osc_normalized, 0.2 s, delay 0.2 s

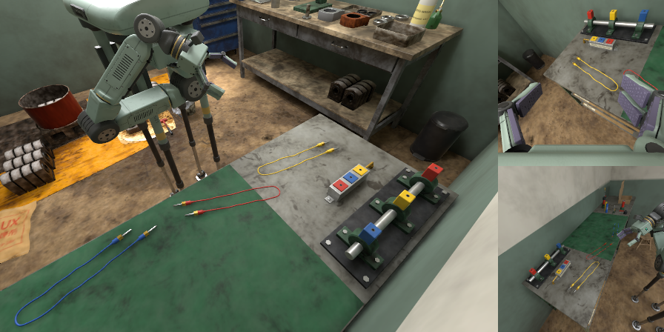R 504 -18 300, 67 48 -56, 40 -87 -28, 114. Base. Camera 1012 -448 637, -48 47 -74, 73 69 -3

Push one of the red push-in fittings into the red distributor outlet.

[0.149, -0.181, -0.038, -0.256, -0.059, -0.005, 0.05, 0.000, 0.000, 0.000]
